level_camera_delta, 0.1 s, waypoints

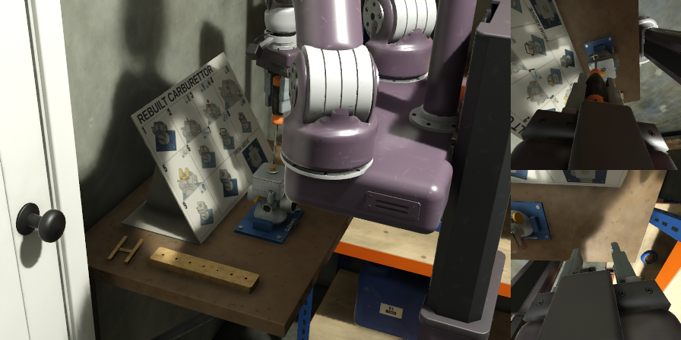R 139 680 1517, 0 100 -1, 18 1 98, 50. L 64 588 1365, 0 100 -1, 65 -1 -76, 33. Base. Camera 852, 1 48 88, 100 -3 0

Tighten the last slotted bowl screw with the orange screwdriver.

R500500500500499500500 L501500499501554500491 B500500500
